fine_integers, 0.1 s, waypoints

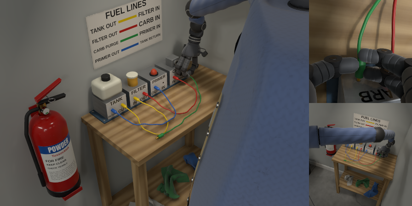R 517 -989 45, 13 26 -96, 32 90 29, 2, tips 0 -14 157, 15 6 162, -15 15 161. Base. Camera 64 424 919, 34 -75 -57, -92 -39 -4
51720,-98902,4490,5204,29796,4243,161,0,-1394,15733,1517,581,16156,-1517,1452,16095,0,0,0

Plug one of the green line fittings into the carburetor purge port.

52866,-99405,4612,5208,29870,4231,0,0,181,14745,1517,-964,15110,-1517,-187,15200,1,-5,1
